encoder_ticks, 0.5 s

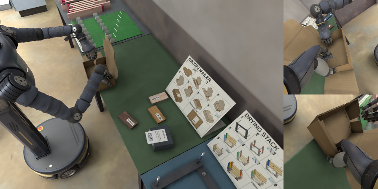R joints 34 18 -34 93 41 -86 -65, 558 -108 827, 37 -29 -88, -3 95 -32, 5, tips 17 42 122, 20 64 124, 4 60 125, -12 60 122, -26 61 109. L joints 41 43 -41 98 89 -69 -46, 511 141 899, 3 -15 -99, -18 97 -16, 36, tips 15 -21 125, 21 -72 126, 4 -73 125, -12 -73 122, -27 -75 109. Torso joints 698. Base. Camera 301 -1047 1933, 29 54 -79, 88 -48 0
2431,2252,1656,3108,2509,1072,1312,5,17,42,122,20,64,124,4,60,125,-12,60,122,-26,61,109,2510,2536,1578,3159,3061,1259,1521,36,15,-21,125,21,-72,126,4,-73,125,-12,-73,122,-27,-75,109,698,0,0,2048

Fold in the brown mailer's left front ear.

2428,2247,1645,3093,2493,1083,1315,0,21,75,104,20,44,117,4,50,120,-13,59,122,-28,60,109,2534,2462,1512,3076,3008,1229,1457,37,15,-21,125,21,-72,126,4,-73,125,-12,-73,122,-27,-75,109,698,0,0,2048
